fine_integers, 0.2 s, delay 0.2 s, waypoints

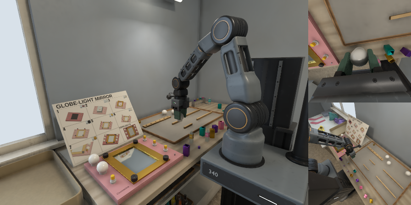R -11 -349 140, 0 0 -100, -100 -1 0, 41. Base. Camera 686 181 450, -66 -70 -25, -72 69 -3
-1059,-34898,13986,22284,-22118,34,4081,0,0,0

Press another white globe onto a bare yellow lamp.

14182,-32942,13932,22295,-22107,113,3236,-45,-1,-4
